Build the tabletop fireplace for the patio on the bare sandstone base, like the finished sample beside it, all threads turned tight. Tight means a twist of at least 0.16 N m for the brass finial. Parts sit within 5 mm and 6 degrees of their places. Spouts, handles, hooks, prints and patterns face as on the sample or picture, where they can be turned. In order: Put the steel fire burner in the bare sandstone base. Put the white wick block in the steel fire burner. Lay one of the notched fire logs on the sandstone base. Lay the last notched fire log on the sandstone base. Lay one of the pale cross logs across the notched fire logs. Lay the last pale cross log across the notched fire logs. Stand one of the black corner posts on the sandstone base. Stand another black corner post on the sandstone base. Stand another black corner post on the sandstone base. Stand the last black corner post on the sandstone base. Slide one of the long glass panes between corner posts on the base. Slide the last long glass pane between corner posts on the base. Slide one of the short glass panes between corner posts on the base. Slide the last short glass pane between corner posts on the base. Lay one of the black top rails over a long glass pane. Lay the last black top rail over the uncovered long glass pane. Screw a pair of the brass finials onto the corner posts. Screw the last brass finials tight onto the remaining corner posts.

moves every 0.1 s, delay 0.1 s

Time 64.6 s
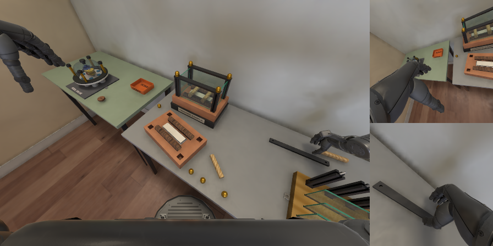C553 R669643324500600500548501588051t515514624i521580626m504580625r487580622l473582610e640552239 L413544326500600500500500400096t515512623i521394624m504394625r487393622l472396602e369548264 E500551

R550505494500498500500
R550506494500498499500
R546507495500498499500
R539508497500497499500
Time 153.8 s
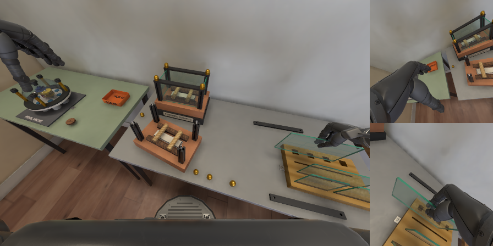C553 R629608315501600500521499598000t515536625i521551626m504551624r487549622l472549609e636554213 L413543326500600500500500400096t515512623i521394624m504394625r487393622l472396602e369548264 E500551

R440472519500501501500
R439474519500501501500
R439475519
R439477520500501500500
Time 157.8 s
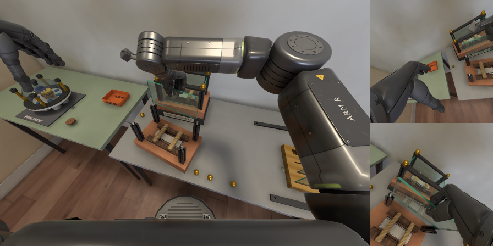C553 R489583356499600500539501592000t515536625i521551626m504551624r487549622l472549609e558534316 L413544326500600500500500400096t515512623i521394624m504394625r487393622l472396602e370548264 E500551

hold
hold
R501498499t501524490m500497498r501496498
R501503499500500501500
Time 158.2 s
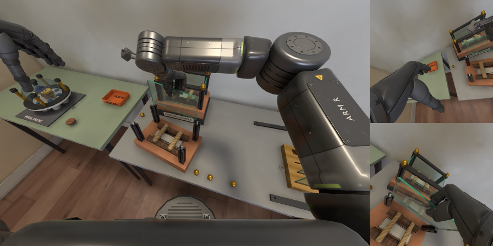C553 R489583356500600499539501592000t515536625i521551626m504551624r487549622l472549609e558534316 L413544326500600500500500400096t515512623i521394624m504394625r487393622l472396602e370548264 E500551

R502509499
R502512499499500501500
R501512499e500506501
R501510499e498504501
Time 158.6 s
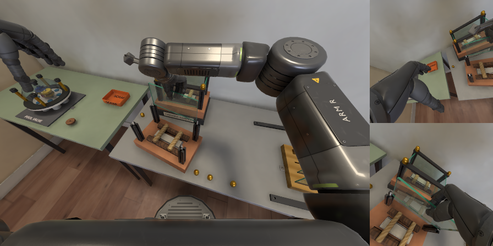C553 R489588356498600498539502592000t515536625i521551626m504551624r487548622l472549609e558536316 L413544326500600500500500400096t515512623i521394624m504394625r487393622l472396602e370548264 E500551

R501506499e499501500
R501504498
R501503498
R501500499
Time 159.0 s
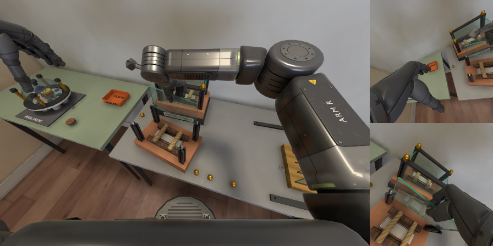C553 R489591356498600498539502592000t515536625i521551626m504551624r487548622l472549609e558537317 L413544326500600500500500400096t515512623i521394624m504394625r487393622l472396602e370548263 E500551

hold
hold
hold
R501508499i500492497
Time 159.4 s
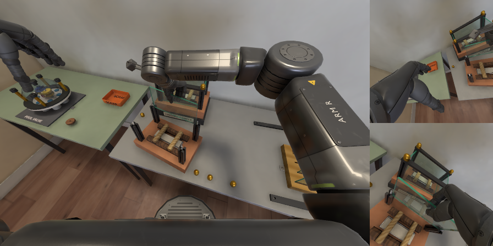C553 R489592356498600498539502592000t515536625i521551626m504551624r487548622l472549609e558538317 L413544326500600500500500400096t515512623i521394624m504394625r487393622l472396602e370548263 E500551

R501519499
R501529498
R501532499
R501535499
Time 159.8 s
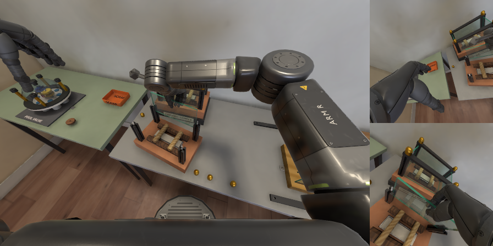C553 R489603356498600498539502592000t515536625i521551626m504551624r487548622l472549609e558544317 L413544326500600500500500400096t515512623i521394624m504394625r487393622l472396602e370548263 E500551

R501535499e496519501
R501533498e497515500
R501530499501500500500
R501524499
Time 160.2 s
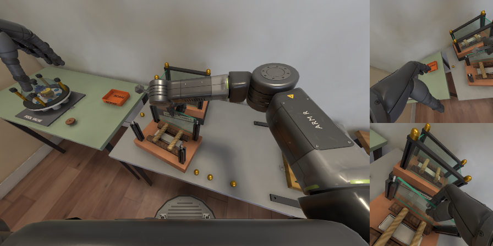C553 R489616356498600498539502592000t515536625i521551626m504551624r487549622l472549609e557550318 L413544326500600500500500400096t515512623i521394624m504394625r487393622l472396602e370548264 E500551

R501517499
R501507499
hold
hold
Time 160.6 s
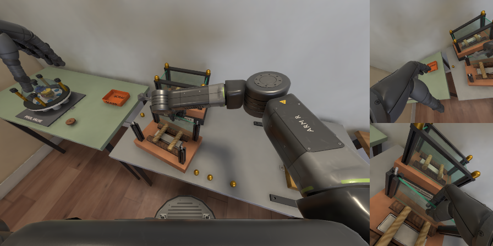C553 R489623356499600499539502592000t515536625i521551626m504551624r487549622l472549609e556555317 L413544326500600500500500400096t515512623i521394624m504394625r487393622l472396602e370548263 E500551

Rt501519493i499494498m500498499r501497498
Rt500506499i500498500m500499500r500499499
Rt500499500i500501500m500501500r500501500l500501500
Rt500499500i500501500m500501500r500501500l500502500
Rt500498499i500501500m500502499r500502500l500503500
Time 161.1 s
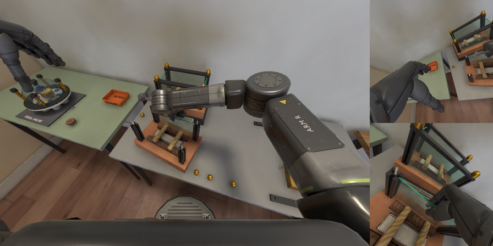C553 R489623356498600499539502592002t515535625i522553626m504552624r487549622l472549609e556555317 L413544326500600500500500400096t515512623i521394624m504394625r487393622l472396602e370548264 E500551

Rt500498500i500502501m500503500r500503500l500503500
R501497499t500495499i500506500m500506500r500507500l500507500
R501494499t500491499i499513499m500512501r500512500l500515500
R501487499t500487500i499517500m500515502r500516500l500519500
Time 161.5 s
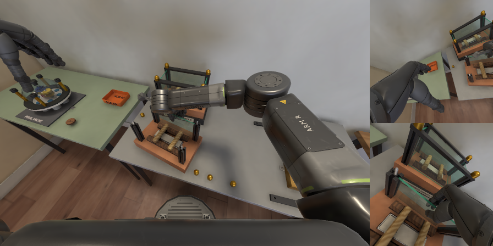C553 R489622356498600499539502592008t515532625i522555627m504555624r487553622l472553609e556555318 L413544326500600500500500400096t515512623i521394624m504394625r487393622l472396602e370548264 E500551

R501481499t500492500i500513499m500513501r500512500
R501474498r500510500l500509500
R503468498m500503500e504481500
R510467497500499500500e510479500
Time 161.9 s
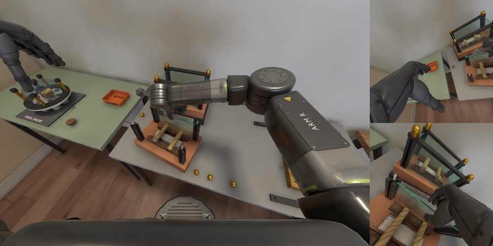C553 R489615356498600499539502592034t515522624i521571626m504570625r487569622l472572609e557551318 L413544326500600500500500400096t515512623i521394624m504394625r487393622l472396602e370548264 E500551

R520470495500498500500e521480499 Le499500498
R536476490500498500500e536485497
R551481486500498500500e551486493
R562491481500498500500e560492488
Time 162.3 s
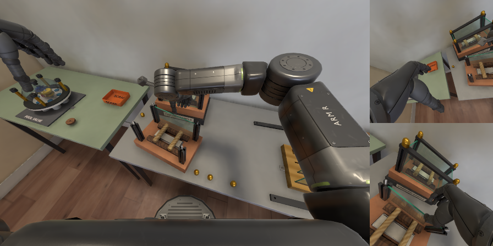C553 R500603353499600499537501593035t515522624i521571625m504571625r487572622l472574609e573543316 L413544326500600500500500400096t515512623i521394624m504394625r487393622l472396602e370548264 E500551

R565496480500497500500e564495482
R565499480e562499477
R564502480500498499500e563502471
R564504480500497499500e562502464
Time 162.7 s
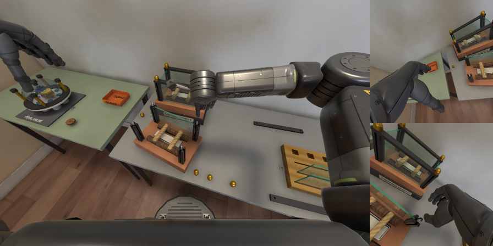C553 R526602346498600500534501594035t515522624i521571625m504571625r487572622l472574609e599542307 L413544326500600500500500400096t515512623i521394624m504394625r487393622l472396602e370548263 E500551

R564506479e561504457
R565505479500498500500e558504449
R565507478499498500500
R565507478499498500500
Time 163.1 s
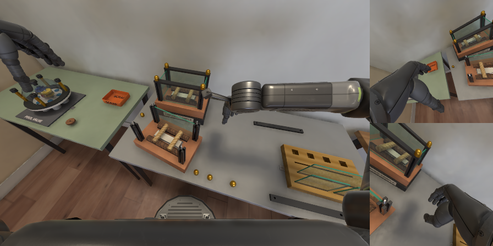C553 R552603337499600500530500595035t515522624i521572625m504571625r487572622l472574609e623543286 L413543326500600500500500400096t515512623i521394624m504394625r487393622l472396602e370548264 E500551

R565507478500498499500
R564507477
R564507476500499500500
R562507476500498500500
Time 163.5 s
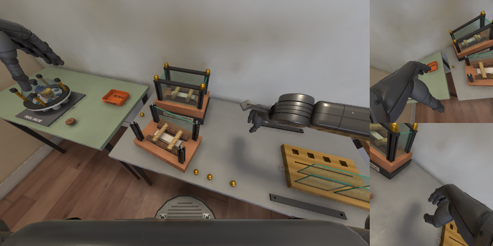C553 R578606328499600500528500596035t515522624i521572625m504571625r487572622l472574609e638549255 L413543326500600500500500400096t515512623i521394624m504394625r487393622l472396602e369548264 E500551

R562507475
R562508475500499499500
R563508474
R561508473500499500500e488509438
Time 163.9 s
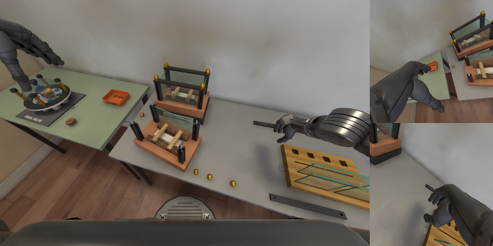C553 R601609319499600500526500597035t515522624i521572625m504571625r487572622l472574609e640553231 L413543326500600500500500400096t515512623i521394624m504394625r487393622l472396602e369548264 E500551

R560508472500499500500e486508444
R559509473e485506454
R561510471500499499500e485502461
R560509472e487499470
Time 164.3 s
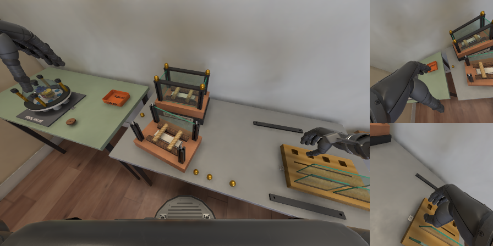C553 R629614306499600500525500597035t515522624i521572625m504571625r487572622l472574609e633556204 L413544326500600500500500400096t515512623i521394624m504394625r487393622l472396602e369548264 E500551

R559510472499499499500e490499479
R554509475499498499500e493500486
R549509477500497499500e495502491
R540510482500497499500e497504495
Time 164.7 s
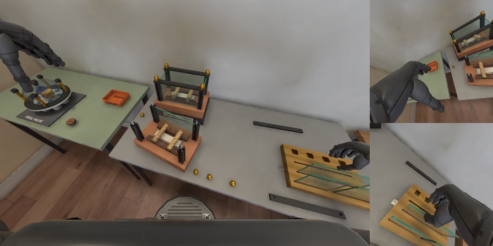C553 R653618295499600500523500597035t515522624i521572625m504571625r487572622l472574609e630556197 L413544326500600500500500400096t515512623i521394624m504394625r487393622l472396602e369548264 E500551

R530509488500497499500e499506499
R515505494
hold
R500499501
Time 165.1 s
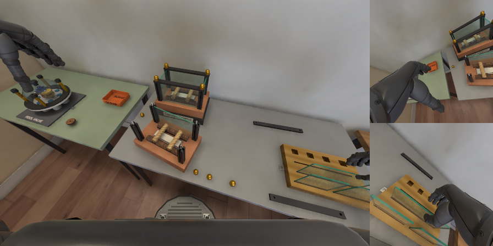C553 R663621290500600500520500598035t515522624i521572625m504571625r487572622l472574609e629558197 L413543326500600500500500400096t515512623i521394624m504394625r487393622l472396602e369548264 E500551

hold
hold
R499500501
R499501501t500503500i500497500m500498500r500497500l501497500
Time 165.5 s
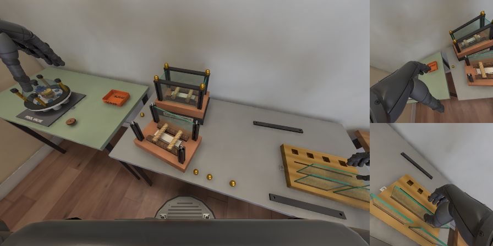C553 R664621290500600500520500598035t515522624i521572625m504571625r487572622l472574609e629558197 L413543326500600500500500400096t515512623i521394624m504394625r487393622l472396602e369548264 E500551

R499505502t500505500i500495500m500495500r500495500l501495500
R498511502t500505500r500495500l500495500
R498517503t500504500i500495500m500495500r500495500l500495500
R499520503t500504500i500495500m500495500r500495500l500495500
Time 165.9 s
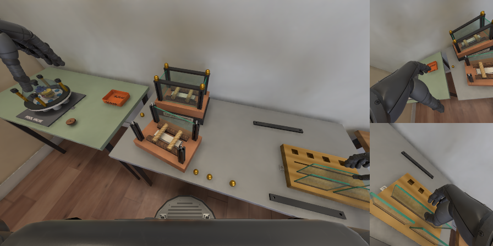C553 R663626290500600500520500598025t515527624i521566625m504566625r487566622l472568609e630558198 L413543326500600500500500400096t515512623i521394624m504394625r487393622l472396602e369548264 E500551

R499520502t500504500i500495500m500495500r500495500l500495500
R499518500t500504500i500495500m500495500r500495500l500495500
R499515500t500504500i500495500m500495500r500495500l500495500
R500511501t500504500i500495500m500495500r500495500l500495500
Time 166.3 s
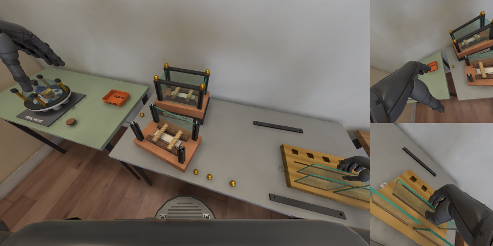C553 R663633290500600500520500598014t515531624i521560626m504560625r487560622l472562609e631559200 L413543326500600500500500400096t515512623i521394624m504394625r487393622l472396602e369548264 E500551

Rt500504500i500495500m500495500r500495500l500495500
Rt500504500i500494500m500495500r500495500l500495500
R499500501t500504500i500494500m500495500r500494500l500495500
Rt500504500i500495500m500495500l500495500
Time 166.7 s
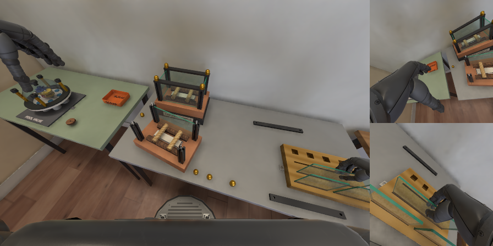C553 R663635290500600500520500598004t515536624i521554626m504554625r487554622l472556609e631559200 L413543326500600500500500400096t515512623i521394624m504394625r487393622l472396602e369548264 E500551

Rt500503499i500497499m500499500r500495500l500495500
Rt501511496i499494497m500499499r500496500
Rt502519492i499490495m500497497l501497500
Rt502521492i499489495m500496497r501496498
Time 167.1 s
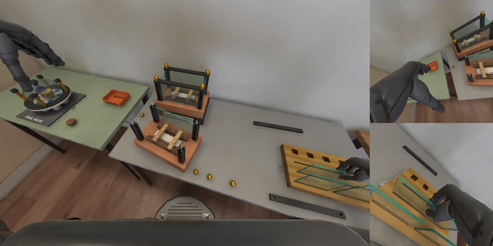C553 R663635290500600500520500598001t515537624i521553626m504553625r487550622l472551609e631559200 L413543326500600500500500400096t515512623i521394624m504394625r487393622l472396602e369548264 E500551

Ri499487495m500495497r501495498
Rm501495498l500499500
Rr501495498
Ri498488495
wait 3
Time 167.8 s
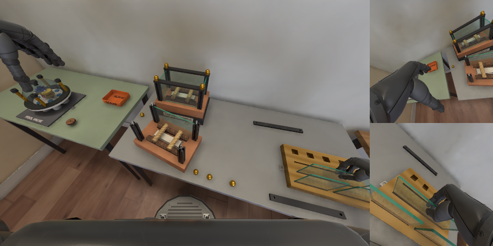C553 R663635290500600500519500598000t516538624i521553626m505552625r487549622l472549609e631559200 L413543326500600500500500400096t515512623i521394624m504394625r487393622l472396602e369548264 E500551

R498499503
hold
hold
R499499501500500500500m500497498r501495497
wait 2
R499483502e497500494
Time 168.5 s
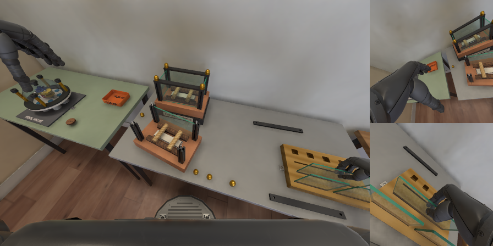C553 R662635291500600500519500598000t516537624i521553626m504552624r487549622l472549609e631559201 L413543326500600500500500400096t515512623i521394624m504394625r487393622l472396602e369548264 E500551

R497467502e496499492
R484456504
R467455507500502500500
R454458513
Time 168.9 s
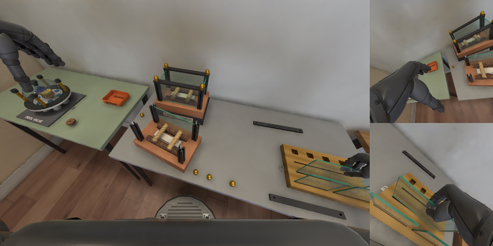C553 R660625291500600500519500598000t516538624i521553626m504552624r487548621l472549609e629558197 L413544326500600500500500400096t515512623i521394624m504394625r487393622l472396602e369548264 E500551

R447462519500502500500e500494499
R445467523500502500500e505497508
R444469526501503500500e508498517
R443471526e512498524
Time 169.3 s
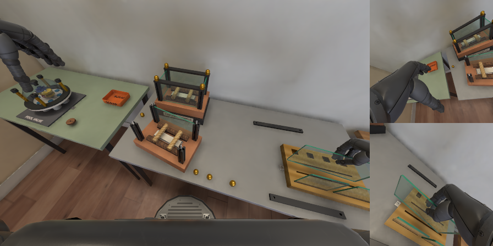C553 R637608299501600501523499597000t516538624i521554626m504552624r487548621l472549609e631554198 L413543326500600500500500400096t515512623i521394624m504394625r487393622l472396602e369548264 E500551

R443471526500502500500t500520492i499486494m500498499r501497499e515499532
R442472526500502500500e516499544
R442473527500503500500e518496552
R442475526e515494560
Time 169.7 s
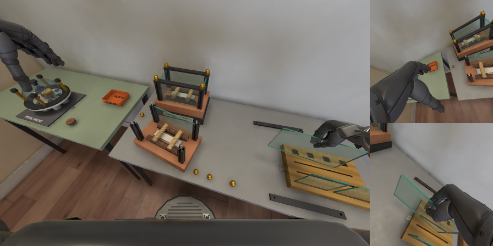C553 R614597310501600501526498597000t516538624i521554626m504552624r487548622l472549609e637553215 L413543326500600500500500400096t515512623i521394624m504394625r487393622l472396602e369548264 E500551

R441476524500502501500
R440477522500502501500
R438479520500502500500
R438480518500502500500
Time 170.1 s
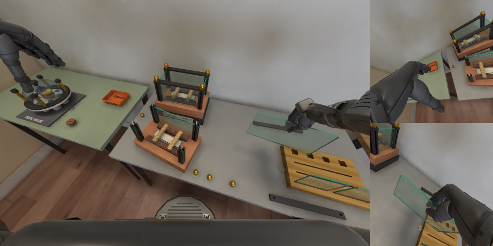C553 R592590318501600501528498596000t516538624i521554626m504552624r487548622l472549609e640550237 L413544326500600500500500400096t515512623i521394624m504394625r487393622l472396602e369548264 E500551

R437481516
R435483514501501500500e468478581
R434485512501502500500
R434487510
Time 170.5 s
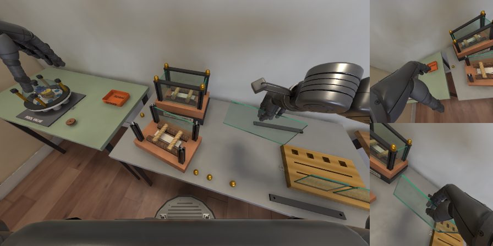C553 R563582325502600502531498595000t516538624i521553626m504552624r487549622l472549609e627540279 L413544326500600500500500400096t515512623i521394624m504394625r487393622l472396602e369548264 E500551

R433489507e443480564
R432491504m500498500r501496498e438465551
R433493502500501501500e434455538
R434495499e431456528
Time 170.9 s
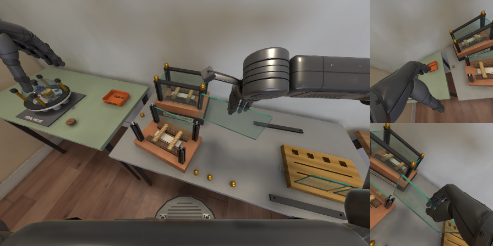C553 R539579328502600502532498595000t516538624i521553626m504552625r487548622l472549609e609533297 L413544326500600500500500400096t515512623i521394624m504394625r487393622l472396602e369548263 E500551

R434497497500501500500e429470525
R434498495e427475518
R435499495e429482512
R435500495501500501500e430491508
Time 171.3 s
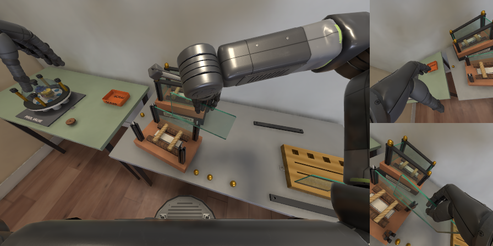C553 R512578328502600502534498594000t516538624i521553626m504552625r488548622l472549609e580518308 L413544326500600500500500400096t515512623i521394624m504394625r487393622l472396602e370548263 E500551

R435501495501501501500e431499505
R440502495e437508503
R446504496
R459507497500501501500
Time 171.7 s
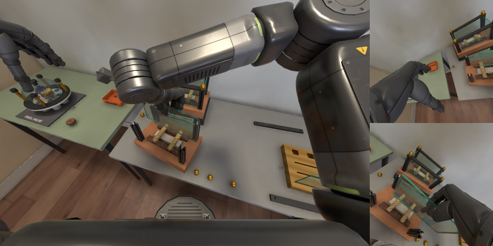C553 R482580326502600502535497594000t516538624i521553626m504552625r488548622l472549609e548519310 L413544326500600500500500400096t515512623i521394624m504394625r487393622l472396602e370548264 E500551

R471508497
R486505498
hold
R502498499
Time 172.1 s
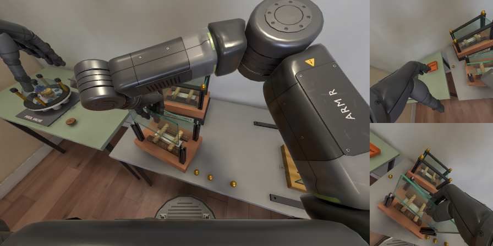C553 R471583326502600502536497593000t516538624i521553626m504552625r488548622l472549609e539521310 L414544326500600500500500400096t515512623i521394624m504394625r487393622l472396602e371548264 E500551

hold
hold
hold
hold
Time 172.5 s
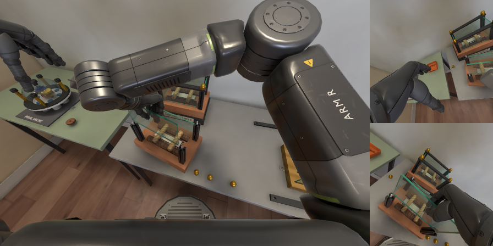C553 R471583326501600502536497593000t516538624i521553626m504552625r488548622l472549609e539521310 L413544326500600500500500400096t515512623i521394624m504394625r487393622l472396602e370548264 E500551

R502497497
R503497497
hold
hold
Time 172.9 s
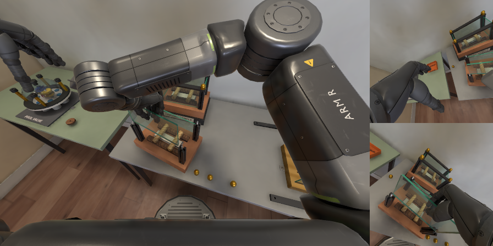C553 R471583325501600502536497593000t516538624i521553626m504552625r488548622l472549609e540521310 L413544326500600500500500400096t515512623i521394624m504394625r487393622l472396602e371548264 E500551

hold
R502504499501499499500
R503510499501497498500e498512504
R503513498501497499500e500520507
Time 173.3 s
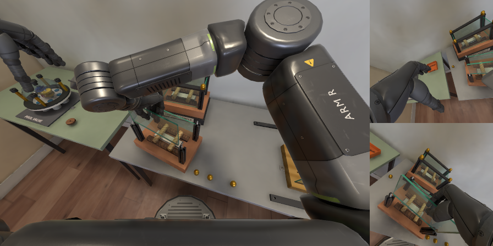C553 R472585325502600503535496594000t516538624i521553626m504552625r488548622l472549609e539523311 L413544326500600500500500400096t515512623i521394624m504394625r487393622l472396602e370548264 E500551

R502512499
R501509499
R501506499
R501504498
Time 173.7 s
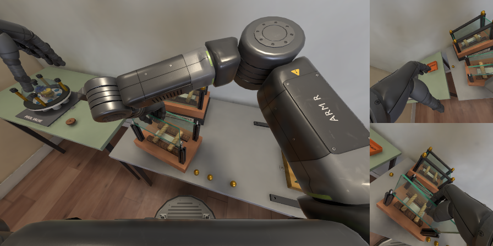C553 R472590325503600504533496594000t516538624i521553626m504552625r488548622l472549609e539528312 L413544326500600500500500400096t515512623i521394624m504394625r487393622l472396602e370548264 E500551

R501503498e498509502
R501501499
Rt499519493
hold
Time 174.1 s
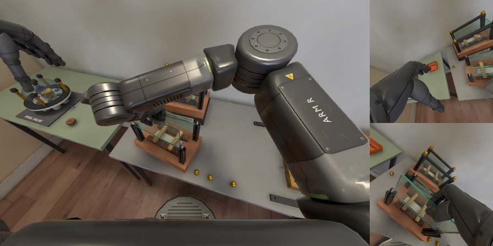C553 R472592325503600504533496594000t516538624i521553626m504552625r488548622l472549609e540531313 L413544326500600500500500400096t515512623i521394624m504394625r487393622l472396602e371548264 E500551

hold
hold
R501507498
R502519499e498520504
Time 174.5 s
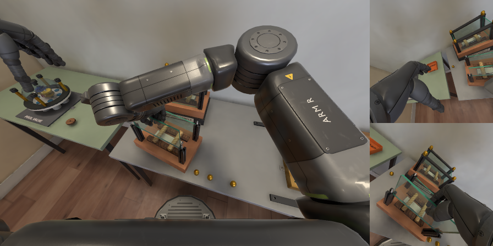C553 R472592325503600504533495594000t516538624i521553626m504552625r488548622l472549609e539532313 L413544326500600500500500400096t515512623i521394624m504394625r487393622l472396602e370548264 E500551

R502528499e498535506
R501532499e498545506 Le499501499
R501534499e497548503
R501535499e500547501
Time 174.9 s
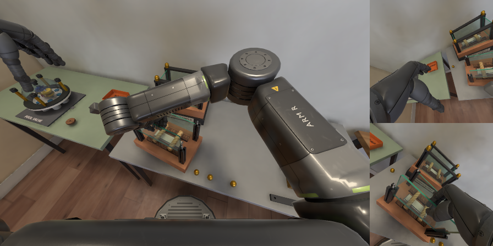C553 R472603325503600504533496594000t516538624i521553626m504552625r488548622l472549609e539543315 L413544326500600500500500400096t515512623i521394624m504394625r487393622l472396602e371548264 E500551

R502533498e501546498
R501531498e501542496
R501523499e499531495
R501516499e499521496
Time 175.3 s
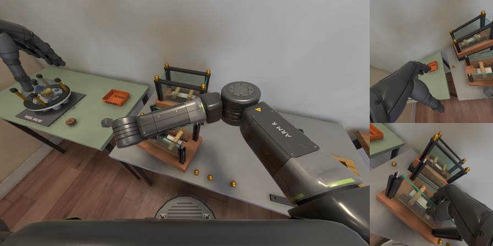C553 R472619325503600504533496594000t516538624i521553626m504552625r488548622l472549609e540565314 L413544326500600500500500400096t515512623i521394624m504394625r487393622l472396602e370548264 E500551

R501506499
hold
R501497499
hold
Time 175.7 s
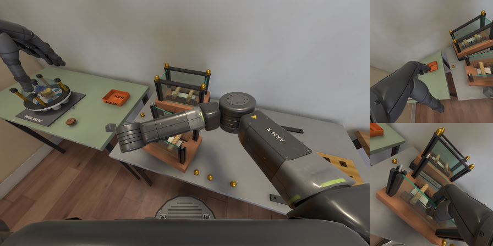C553 R472623325503600504533495594000t516538624i521553626m504552625r488548622l472549609e540568314 L413544326500600500500500400096t515512623i521394624m504394625r487393622l472396602e370548264 E500551

hold
R501498499t499510497i499493498m500499500r500498499
Rt501500500i500499500m500499500r500499500
Rt500499500i500501500m500501500r500501500l500501500
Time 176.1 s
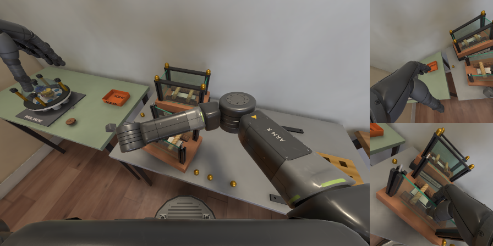C553 R472623325503600504533495594001t516537625i521554626m504552626r487549622l472549609e540568314 L413544326500600500500500400096t515512623i521394624m504394625r487393622l472396602e370548264 E500551

R501499499t500499500i500502500m500502500r500502500l500502500
R501499499t500499500m500503500r500503500l500503500
R501498499t500498500i500503500m500504500r500503500l500504500
R501497499t499492499i500509499m500510500r500511500l500510500
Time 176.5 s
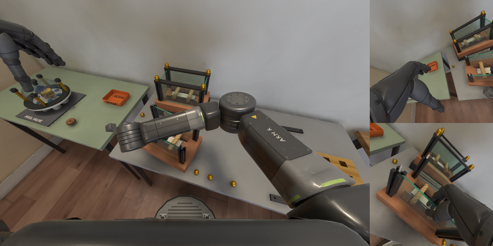C553 R472622325503600504533495594006t516535625i521556626m504555625r487551622l472552609e540568314 L413544326500600500500500400096t515512623i521394624m504394625r487393622l472396602e370548264 E500551

R501494499t499487500i500514499m500514500r500516500l500519500
R501488499i500513499m500514500r500519500l500517500
R502481499r500512500
R502473499t500498500l500506500
